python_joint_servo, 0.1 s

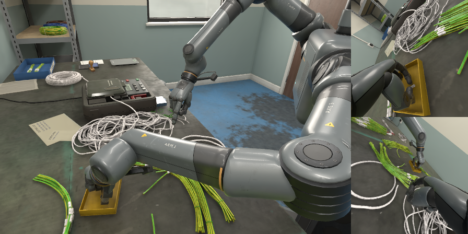R joints 131 21 -135 91 -145 -20 -86, 511 88 89, 2 5 -100, 23 97 5, 0, tips 35 77 94, 30 110 121, 6 41 65, -13 37 59. L joints 18 79 -29 91 88 -41 -34, 587 482 8, 12 17 -98, -81 59 0, 0, tips 17 -31 107, 24 -53 109, 6 -44 66, -13 -41 59. Torso joints 557. Camera 243 784 501, 34 -80 -49, -92 -40 2
right.servo_j([2.280, 0.375, -2.353, 1.596, -2.522, -0.348, -1.505])
right.gripper.move(0.000)
right.move_thumb(0.035, 0.077, 0.094)
right.move_index(0.030, 0.110, 0.121)
right.move_middle(0.006, 0.041, 0.065)
right.move_ring(-0.013, 0.037, 0.059)
left.servo_j([0.308, 1.370, -0.502, 1.580, 1.542, -0.714, -0.587])
left.gripper.move(0.000)
left.move_thumb(0.017, -0.031, 0.107)
left.move_index(0.024, -0.053, 0.109)
left.move_middle(0.006, -0.044, 0.066)
left.move_ring(-0.013, -0.041, 0.059)
torso.move(0.557)

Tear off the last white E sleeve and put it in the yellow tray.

right.move_index(0.029, 0.110, 0.121)
right.move_middle(0.006, 0.041, 0.064)
right.move_ring(-0.013, 0.037, 0.060)
left.gripper.move(0.008)
left.move_thumb(0.017, -0.028, 0.107)
left.move_index(0.025, -0.062, 0.109)
left.move_middle(0.006, -0.044, 0.072)
left.move_ring(-0.013, -0.040, 0.065)
